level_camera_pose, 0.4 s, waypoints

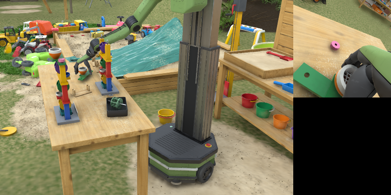R -426 737 2006, 3 100 1, -98 3 20, 89, tips 15 -5 124, 21 99 125, 4 99 125, -13 100 121. Base. Camera 776, 1 42 91, 100 -1 0
R394684751503600501402503520089t500500500i500500500m500500500r500500500 B500500500

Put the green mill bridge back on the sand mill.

R393688751502600499402503520089
